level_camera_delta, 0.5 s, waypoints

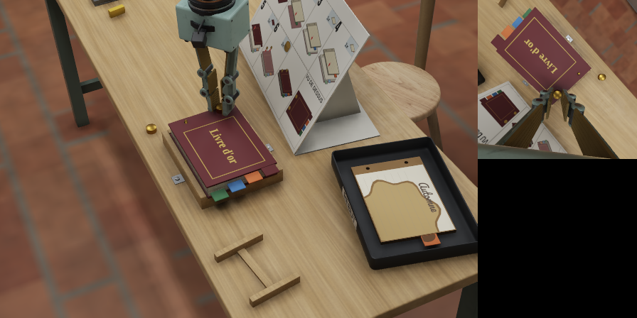R -92 1042 1296, 0 100 0, -88 0 47, 21. Camera 1130, -3 68 73, 100 5 0

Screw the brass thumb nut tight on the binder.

R500500500500594500488
